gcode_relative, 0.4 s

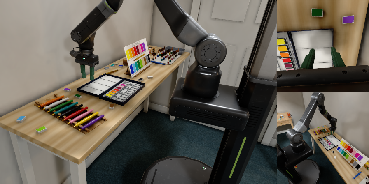R 619 0 75, 0 0 -100, 99 -11 0, 41. Base. Camera 98 857 497, 24 -86 -45, -95 -31 7

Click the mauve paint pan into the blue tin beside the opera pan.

G91 G1 X67.7 Y48.0 Z-13.4 A-0.3 B0.0 C1.0 S40.6
